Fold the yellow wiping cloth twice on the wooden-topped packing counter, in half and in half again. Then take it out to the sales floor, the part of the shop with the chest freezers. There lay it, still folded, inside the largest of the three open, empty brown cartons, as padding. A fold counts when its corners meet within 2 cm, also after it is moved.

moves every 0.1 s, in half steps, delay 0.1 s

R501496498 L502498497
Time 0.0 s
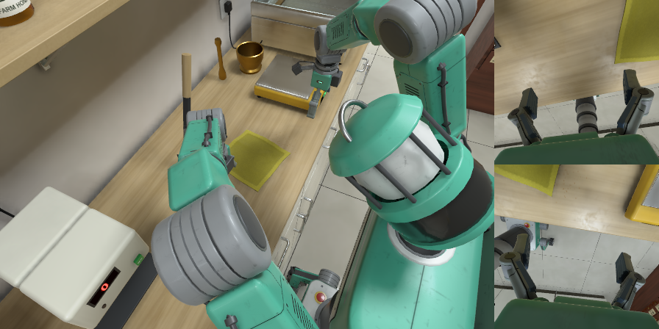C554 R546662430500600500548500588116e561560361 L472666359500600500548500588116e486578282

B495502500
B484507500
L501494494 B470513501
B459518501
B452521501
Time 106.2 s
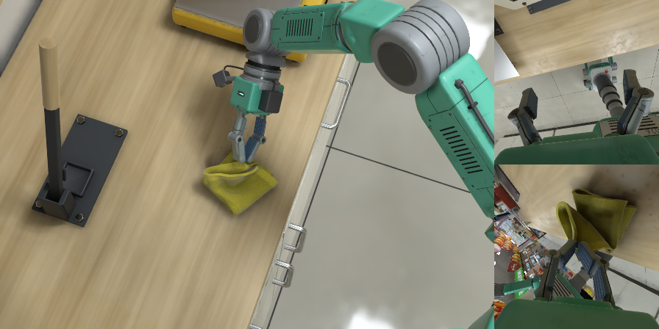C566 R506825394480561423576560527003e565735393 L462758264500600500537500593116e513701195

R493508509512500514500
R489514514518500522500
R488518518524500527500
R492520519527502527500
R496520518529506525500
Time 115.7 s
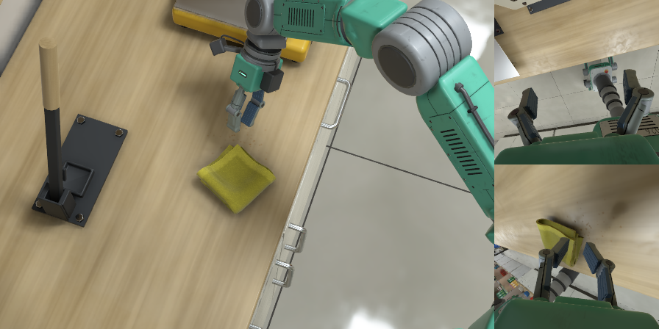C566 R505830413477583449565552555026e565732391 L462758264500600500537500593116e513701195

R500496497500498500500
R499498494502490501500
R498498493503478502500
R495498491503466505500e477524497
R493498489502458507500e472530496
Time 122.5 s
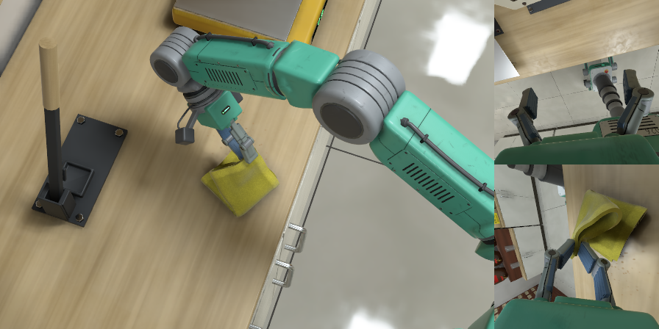C566 R508826395551572454447569549007e546747381 L462758264500600500537500593116e513701195

hold
R499502502497500498500
R495508506494502495500
R493518512492504494500
R492522517492504494500
R495524516493504492500
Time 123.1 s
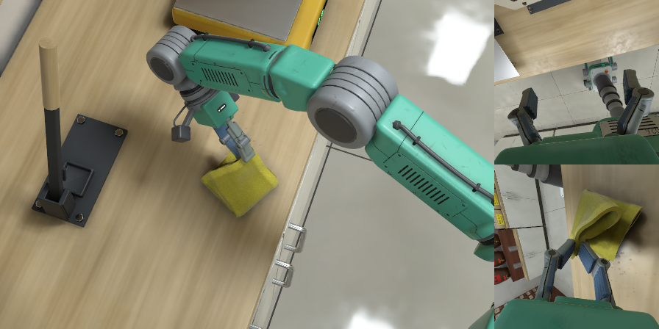C566 R506828396553569450450572547007e544755382 L462758264500600500537500593116e513701195

R497524513495504493500
R498522509497504498500
R501520508500506500500e506556515
R500516510503506502500e509536515
R500512513506504505500e505526504
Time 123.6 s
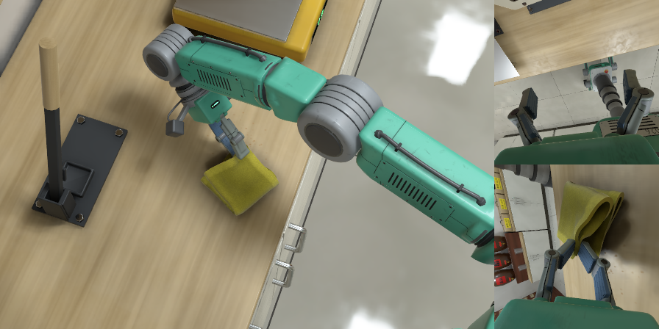C566 R504835401553565446454576546007e543772385 L462758264500600500537500593116e513701195

R497504508505502507500
R498502503505500504500
hold
hold
hold
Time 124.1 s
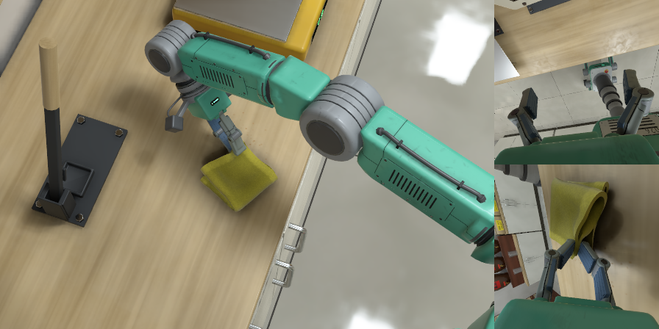C566 R503837404550569448452572550007e544774386 L462757264500600500537500593116e513701195

hold
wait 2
R507494495
R508494493
hold
hold
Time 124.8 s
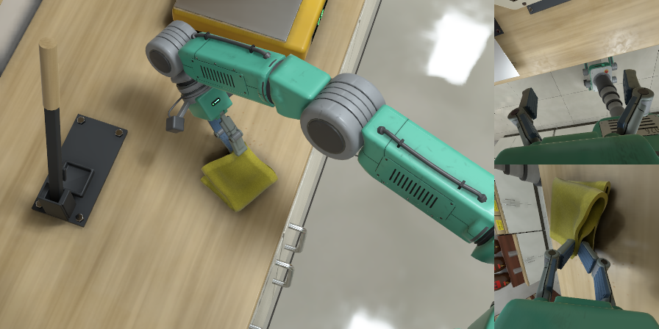C566 R504837403550569448452572550007e544772386 L462758264500600500537500593116e513701195

hold
R502496497508500506500
R504496495514500514500
R502494494522500520500
R502496494527500524500
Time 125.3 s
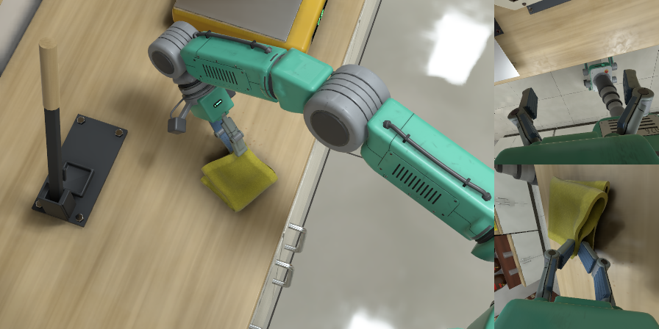C566 R504837403546574451449568553007e545764387 L462758264500600500537500593116e513701195

R502494494530502526500
R502494497530502526500
R502494497525500523500
R501494498519500518500
R500494497510500510500
